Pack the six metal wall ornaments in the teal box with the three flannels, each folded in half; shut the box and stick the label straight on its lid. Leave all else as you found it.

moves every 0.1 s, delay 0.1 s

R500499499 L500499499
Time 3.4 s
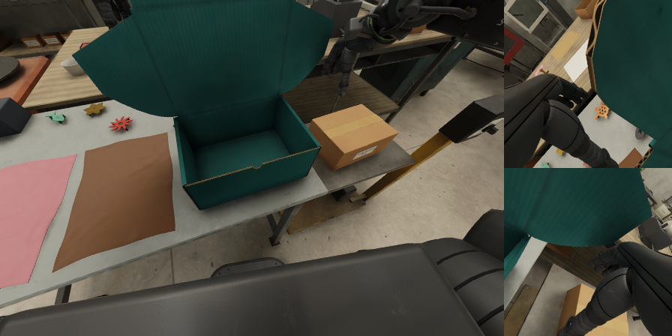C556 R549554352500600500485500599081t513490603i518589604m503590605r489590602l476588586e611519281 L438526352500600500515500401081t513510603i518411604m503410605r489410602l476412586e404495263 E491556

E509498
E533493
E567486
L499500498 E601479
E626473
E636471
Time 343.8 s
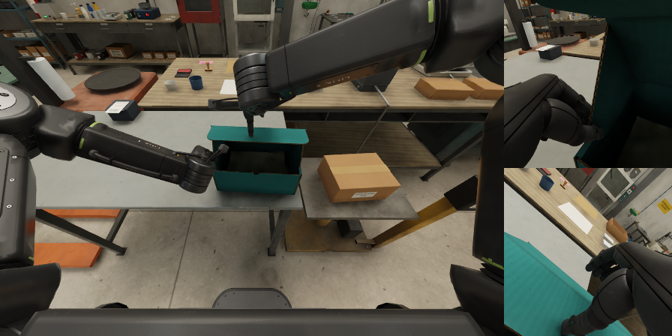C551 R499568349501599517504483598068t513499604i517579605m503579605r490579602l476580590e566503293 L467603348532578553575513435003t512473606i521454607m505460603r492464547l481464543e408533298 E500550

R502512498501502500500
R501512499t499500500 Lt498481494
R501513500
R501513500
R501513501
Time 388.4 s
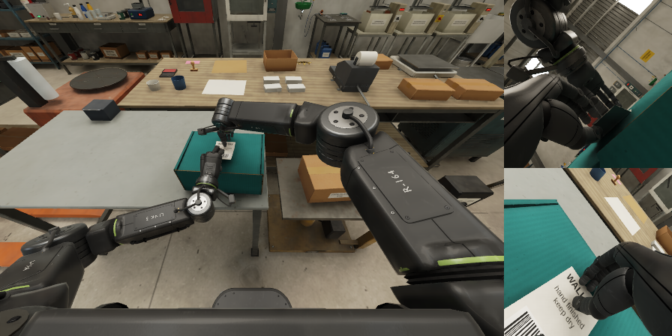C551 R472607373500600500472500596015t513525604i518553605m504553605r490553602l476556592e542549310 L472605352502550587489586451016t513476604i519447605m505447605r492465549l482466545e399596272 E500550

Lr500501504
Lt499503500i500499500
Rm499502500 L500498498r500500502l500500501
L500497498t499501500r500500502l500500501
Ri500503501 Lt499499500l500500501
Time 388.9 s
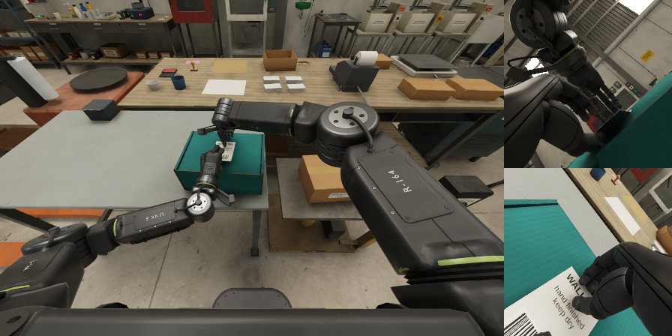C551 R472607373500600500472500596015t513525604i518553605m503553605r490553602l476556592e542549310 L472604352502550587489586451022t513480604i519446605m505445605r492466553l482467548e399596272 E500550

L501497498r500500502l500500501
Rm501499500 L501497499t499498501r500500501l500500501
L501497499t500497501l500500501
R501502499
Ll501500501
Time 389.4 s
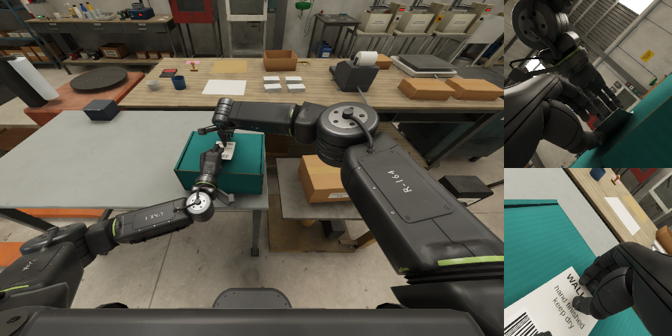C551 R472607373500600500472500596015t513525604i518553605m504553605r490553602l476556592e542549311 L472603352502550587489586451020t512478605i519445605m505445605r492466555l482467549e398596272 E500550

Lt500499500
hold
hold
L501499498
Ri500503501 L501499496
L501499493
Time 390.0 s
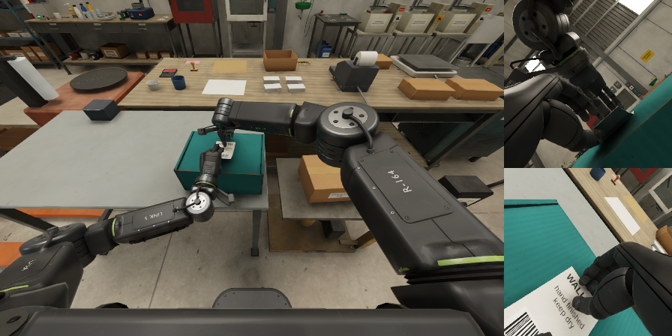C551 R472607373500600500472500596015t513525604i518553605m504553605r490553602l476556592e542549311 L472603351502550587489586451019t513477605i519445605m505445605r492466555l482467550e398596272 E500550

L500499491
L500499489
L500498487
Ri500504500 L499497486499499500500
L497496485
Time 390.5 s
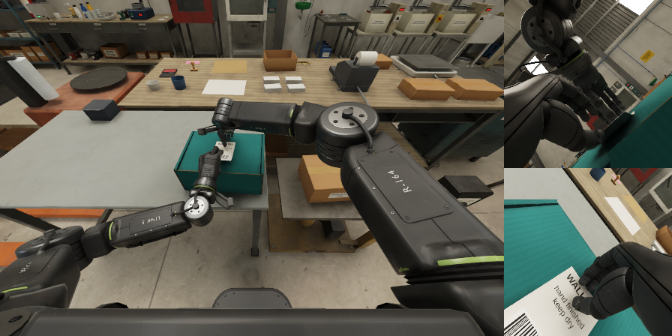C551 R472607373500600500472500596015t513525604i518553605m504553605r490553602l476556592e542549311 L471603347502550587489586451019t513477605i519445605m505445605r492466555l482467550e397596270 E500550

L493493484497498498500e495503487
L490491483496497497500e495506483
L487488483495496497500e494507480
Ri500503501 L484487484494496497500e493505480
L478487488493496498500e488499480
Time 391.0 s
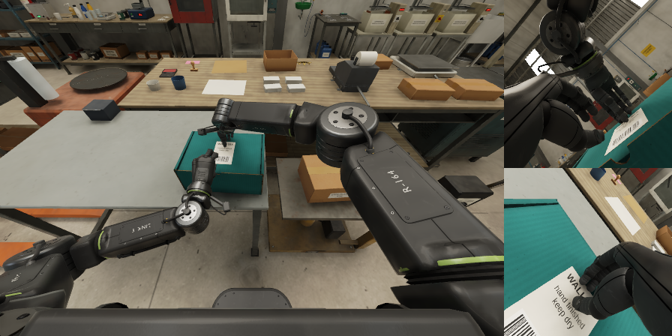C551 R472607373500600500472500596016t513525604i518554605m504553605r490553602l476556592e542549311 L467600341500554584494584446019t513477605i519445605m505445605r492466555l482467550e395598264 E500550

L473487491492497498500
L469487494492498499500
Ri500503501 L467486495492499499500
L466486496491499499500
L465486496491499499500
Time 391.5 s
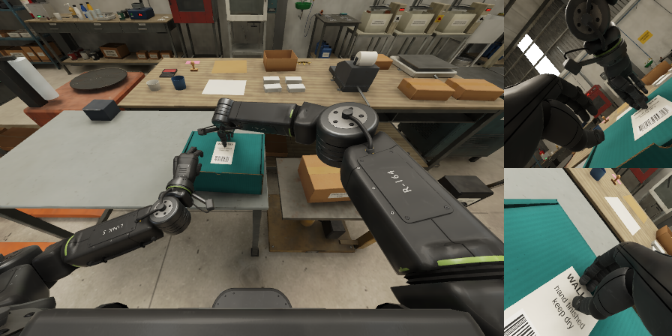C551 R472607373500600500472500596015t513525604i517553605m504553605r490553602l476556592e542549311 L455595338500563577497577437019t513477605i519445605m505445605r492466555l482467550e386590258 E500550

L465486497491499500500
L465486497491500500500
L464486497491500500500
L464486497491500500500
Ri500503502 L464486496491499499500
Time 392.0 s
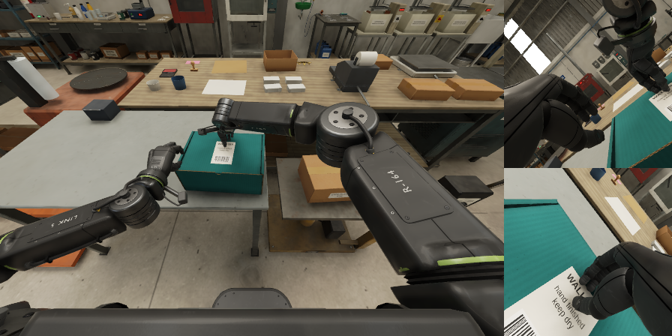C551 R472607373500600500472500596015t513525604i517553605m504553605r490553602l476556592e543549311 L443591337500572570498570428019t513477605i519445605m505445605r492466555l482467550e377576253 E500550

L464486497490499499500
L465487497491499499500
L467487497491499500500
L474489497493499500500
L481491498495499500500
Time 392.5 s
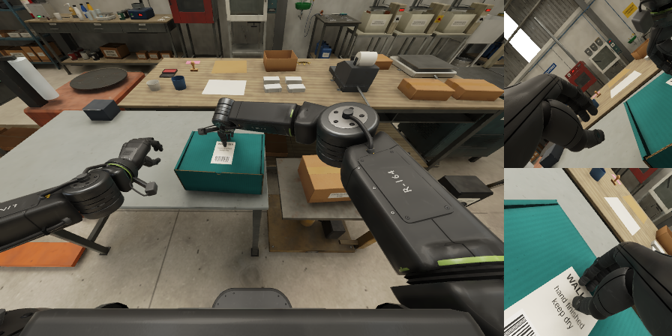C551 R472607373500600500472500596015t513525604i517553606m504553605r490553602l476556592e543549311 L429586336500580560499560420019t513477605i519445605m505445605r492466555l482467550e371556244 E500550

Ri501503500 L489494498
L495497499
L498499499499500500500
hold
hold
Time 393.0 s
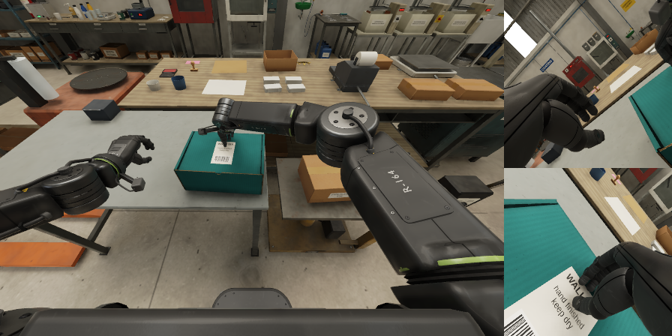C551 R472607373500600500472500596015t513525604i518553605m504553605r490553602l476556592e543549311 L425585336500582558500558418019t513477605i519445605m505445605r492466555l482467550e371549240 E500550

L501499499
Ri500503500
hold
R501502497500501500500
R501501495500502500500e500505500 Le500501501
R501501493500504500500e500507499
R500501491499506500500e499508500
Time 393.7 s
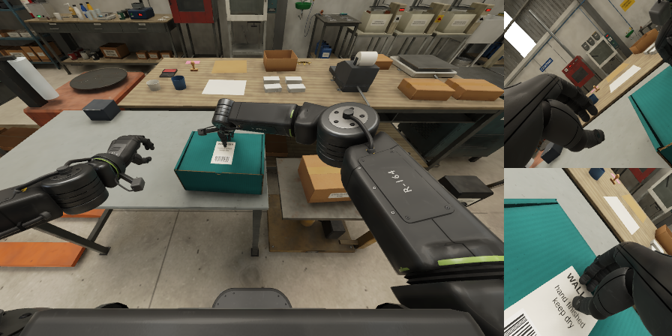C551 R472607373500600501473499596016t513525604i518555605m504553605r490553602l476556592e543549311 L425585336500582557500557418019t513477605i519445605m505445605r492466555l482467550e371549240 E500550

R500501490499507500500i500501501e498507500
R500502488500507500500i500499500e500508500
R500502488500507500500i499497500e500508500
R500502488500508500500i499496500e498509500
R501502488499508499500i500495500e498507499
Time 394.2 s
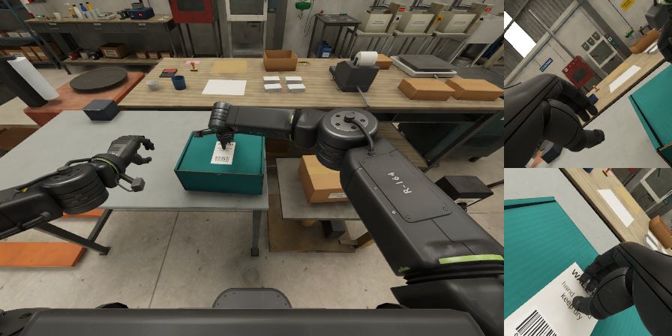C551 R472607369499600501483499599018t513525604i517557606m504553605r490553602l476556592e544552311 L425585335500582557500557418019t513477605i519445605m505445605r492466555l482467550e371549240 E500550

R501502488499508499500e498509499
R501502489499507500500i500495499e496509500
R500502492499505500500i500496499e498509499
R500501494e499507499
Ri500497499
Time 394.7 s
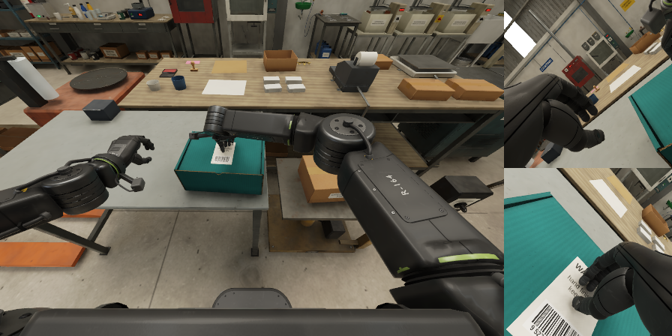C551 R472607366500600500492500600015t513525604i517553606m504553605r490553602l476556592e544554311 L425585335500582557500557418019t513477605i519445605m505445605r492466555l482467550e371549240 E500550

hold
hold
Ri500500499
Ri500501500
Ri500502500
Ri500502501
R502500499
hold
Ri500502500
hold
Ri500502501
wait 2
R501501497
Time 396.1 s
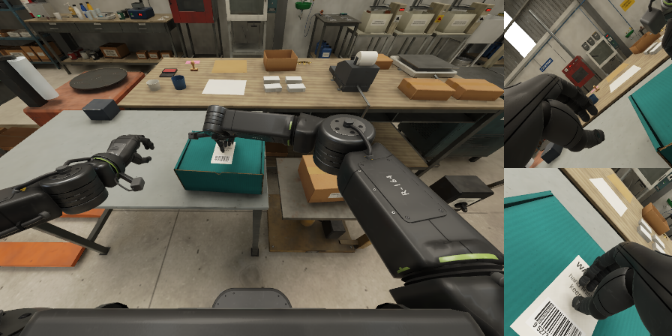C551 R472607366500600500492500600015t513525604i517552605m504553605r490553602l476556592e544555311 L425584335500582557500557418019t513477605i519445605m505445605r492466555l482467550e371549240 E500550

R501501494i500503500
R501501491
R500502488e502495500
R500502486i501499500e500492501
R499502485e501490500
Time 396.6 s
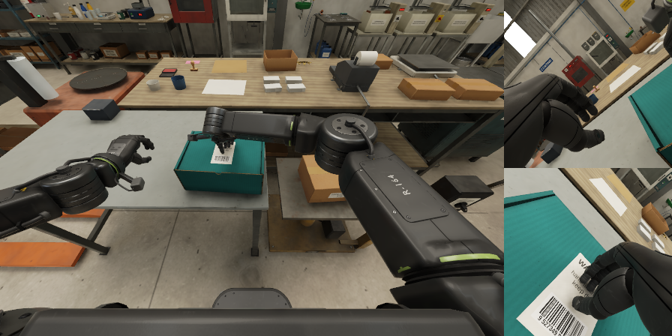C551 R472607363500600500492500600017t513525604i518557606m504553605r490553602l476556592e545554311 L425585335500582557500557418019t513477605i519445605m505445605r492466555l482467550e371549239 E500550

R499502485i500497500
R499502485i500496500
R500502485i500496500
R500503484i500495499e500494501
R499503484e498493500
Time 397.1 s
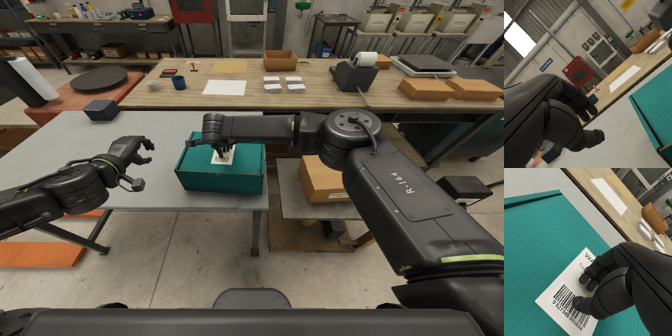C551 R471608358500600500492500600016t513525604i518554606m504553605r490553602l476556592e546551311 L425585335500582557500557418019t513477605i519445605m505445605r492466555l482467550e371549240 E500550

R499503485e497492500
R499502487e497494500
R500502489i499498500
R500502492
hold
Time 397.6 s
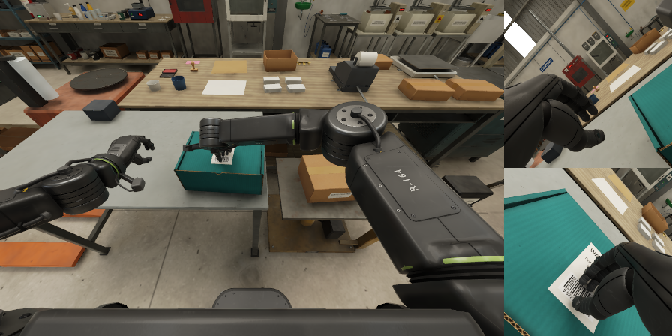C551 R471608354500600500492500600017t513525604i517555606m504553605r490553602l476556592e546549311 L425585335500582557500557418019t513477605i519445605m505445605r492466555l482467550e371549239 E500550

hold
Ri500494498
Ri500493498
Ri500492498
Ri500491498
R498502497 L501499499
R494502497i500490497
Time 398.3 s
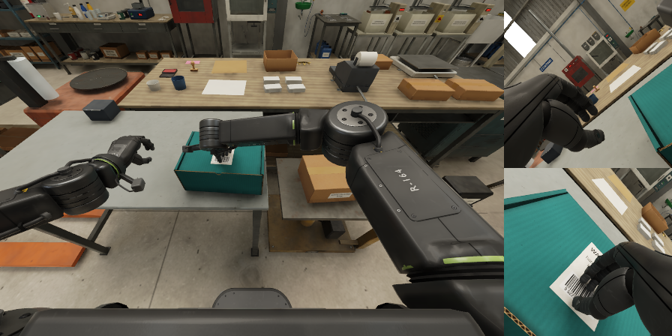C551 R471608354500600500492500600015t513525604i517553605m504553605r490553602l476556592e546548311 L425585335500582557500557418019t513477605i519445605m505445605r492466555l482467550e371549239 E500550

R490500499
R486500501500500500500i500502501e485507499
R488500506i500505502e486512498
R492500510i500506502m500502501e490513498
R498500515e491511499
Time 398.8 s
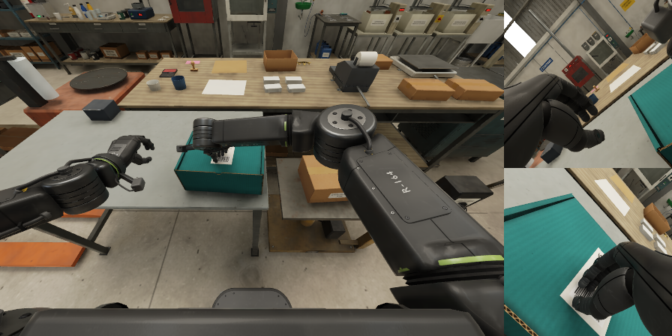C551 R466608355500600500492500600013t513525604i517549604m504552605r490553602l476556592e541551311 L425585336500582557500557418019t513477605i519445605m505445605r492466555l482467550e371549240 E500550

R501500518i501505501m499502501
R502500519i501505501m499502501
R502500520e494509498
R502500520i500505501e493513498
R503500521e492513498
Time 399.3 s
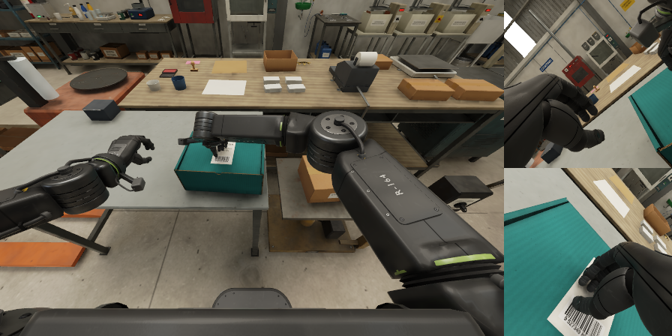C551 R466608362500600500492500600015t513525604i518552605m503553605r490553602l476556592e539554310 L425585336500582557500557418019t513477605i519445605m505445605r492466555l482467550e371549240 E500550

R503500520
R504501520i500505501
R504501520m500502501
R505501519m501502501
R508501515
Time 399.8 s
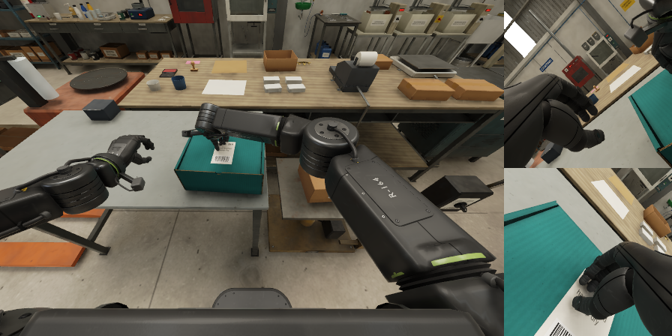C551 R467607369500600500492500600015t513525604i518553605m503553605r490553602l476556592e536556310 L425585336500582557500557418019t513477605i519445605m505445605r492466555l482467550e371549240 E500550

R512501509
R517501504i500504502
R521502501m500503502
R523502500
R523502498
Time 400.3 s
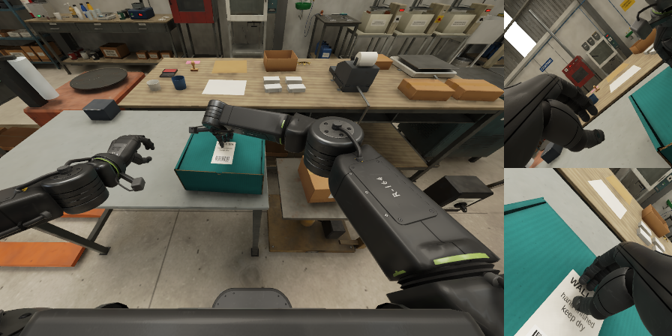C551 R472607372499600500492500600017t513525604i518555606m504554606r490553602l476556592e541555310 L425585336500582557500557418019t513477605i519445605m505445605r492466555l482467550e371549240 E500550

R520503495i500501500m499501500e518496503
R516503491m499500500
R510503486
R506503482i499499499
R503503479i499497499m500499500
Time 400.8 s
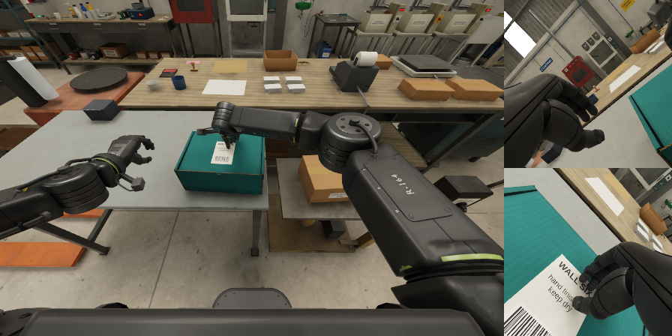C551 R477607369499600501492499600019t513525604i518558606m503555606r490553602l476556592e547554311 L425585336500582557500557418019t513477605i519445605m505445605r492466555l482467550e371549240 E500550

R501503478i499495499m500499499
R500503477i500496499
R499502478i500496499e505494500
R500502478e503488501
R500502477
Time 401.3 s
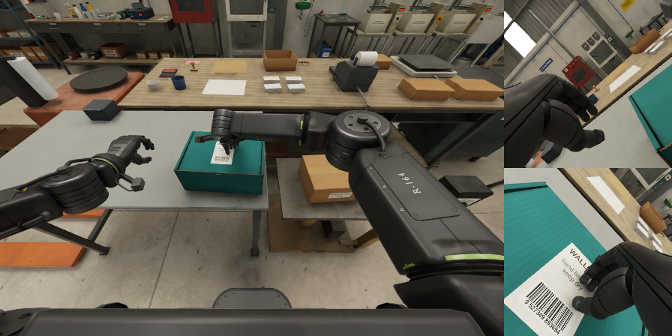C551 R477608362500600501492499600016t513525604i517554605m503553605r490553602l476556592e550553311 L425585336500582557500557418019t513477605i519445605m505445605r492466555l482467550e371549240 E500550

R500501477i500498500
R500501478e501491500
R500501481
R500501484m501499500
Ri500501500
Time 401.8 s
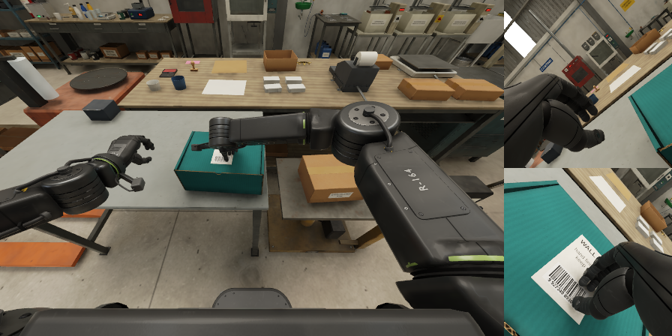C551 R476608355500600500492500600015t513525604i517551605m503554605r490553602l476556592e551549311 L425585336500582557500557418019t513477605i519445605m505445605r492466555l482467550e371549240 E500550

Rm501499501
Ri500501501m500500501
hold
hold
hold
R501498498t500498500i501503500m499503500r500503500l500502500 Lt500502500i500497500m500498500
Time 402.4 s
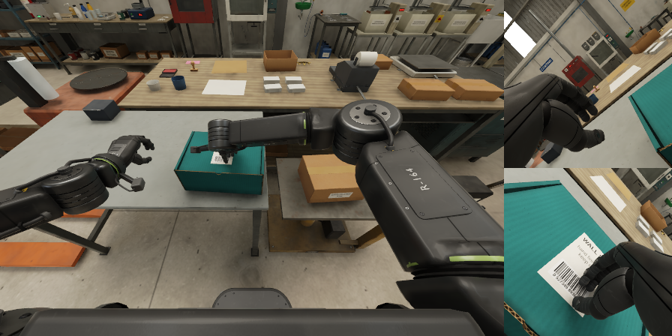C551 R476608353500600500492500600015t513525604i517553606m504553606r490553602l476556592e551548311 L425585336500582557500557418019t513477605i519445605m505445605r492466555l482467550e371549240 E500550

R502495498t500492500i501510499m499510499r500508500l500508500e497491500 Lt500508500i500492500m500492500
R502487498t500487500i501517499m499516499r500510500l500512500e498482499 Lt500513500i500487500m500487500
R504479498t500483500i500519499m500517499r500515500l500516500e501476498 Lt500517500i500484500m500483500
R508473496501500500500t500482500i499517500m500516500r500514501l501514499 Lt500518500i500482500m500482500
R514471494t500485500i499513500m501513500r500516500l501511497e513472496 Lt500514500i500487500m500487500
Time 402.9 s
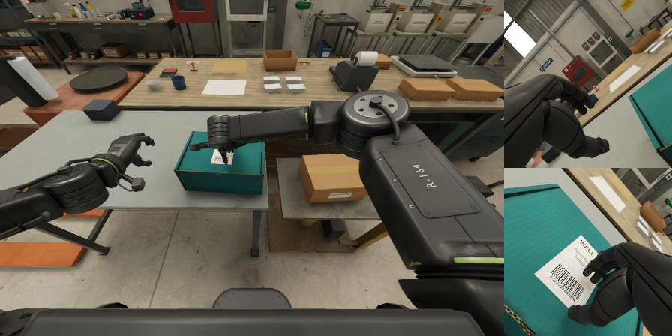C551 R477603352500600500492500600053t513508605i518574605m503572605r489570603l476574592e552542311 L425585335500582557500557418054t513494605i520427606m505427606r492466555l482467550e371549239 E500550

R523471490502500500500t500490500i500507500r500511499l500508497e520470495
R531473487503500500500r500507499l500505498e528469493
R540476484505500500500e536465489
R547478482506500501500e543465485
R551480480506500501500
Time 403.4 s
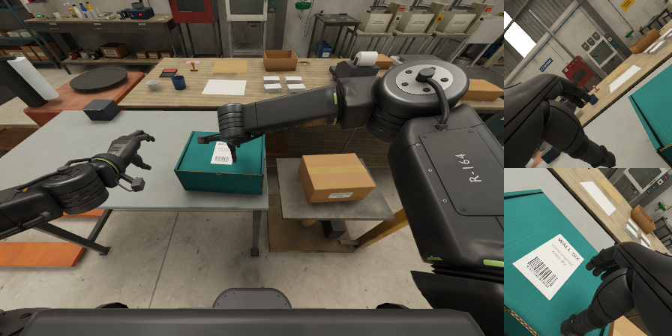C551 R488593348499600505492495600070t513498605i518580605m504580605r489581602l477581589e563529308 L425585335500582557500557418070t513502605i520420605m505420605r492466555l482467550e371549239 E500550

R553480479506500501500
R553481479505500500500
R553481479506500500500
R549482481505500500500
R544484483505500500500
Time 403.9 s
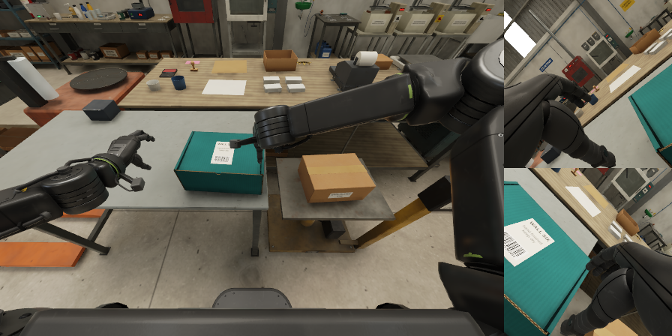C551 R506587342498599513492487599070t513498605i518581605m504580605r489581602l477582589e579523301 L425585336500582557500557418070t513502605i520420605m505420605r492466555l482467550e371549239 E500550

R534487486
R525491490503500500500
hold
R507498497
R503499498
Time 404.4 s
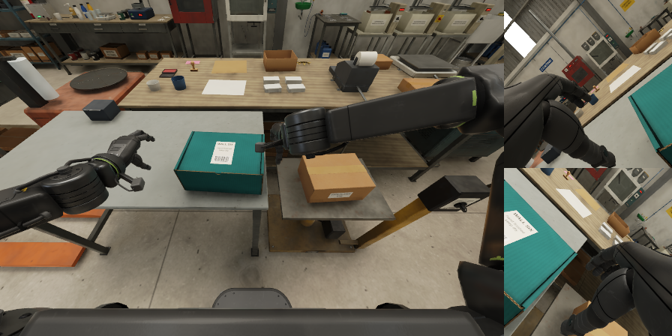C551 R517583338498598517492482598070t513498605i518581605m504580605r489581602l477582589e592522294 L425585336500582557500557418070t513502605i520420605m505420605r492466555l482467550e370549240 E500550

hold
hold
hold
hold
hold
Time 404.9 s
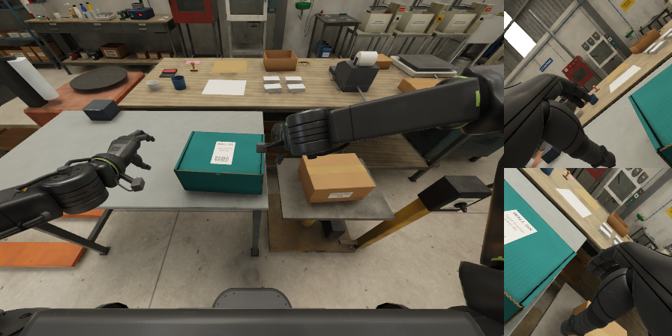C551 R517582338498598517492482598070t513498605i518581605m504580605r489581602l477582589e593522294 L425585336500582557500557418070t513502605i520420605m505420605r492466555l482467550e370549240 E500550

hold
hold
hold
hold
hold
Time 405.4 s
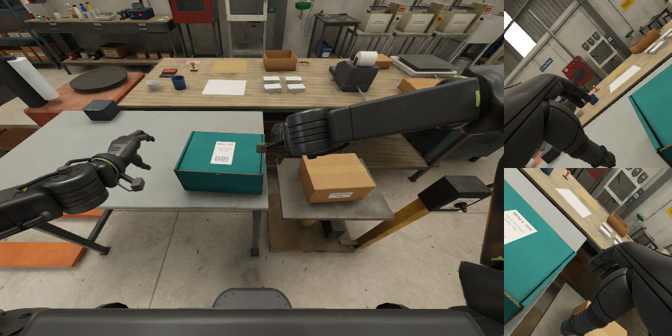C551 R517582338498598517492482598070t513498605i518581605m504580605r489581602l477582589e593522294 L425585336500582557500557418070t513502605i520420605m505420605r492466555l482467550e370549240 E500550

done
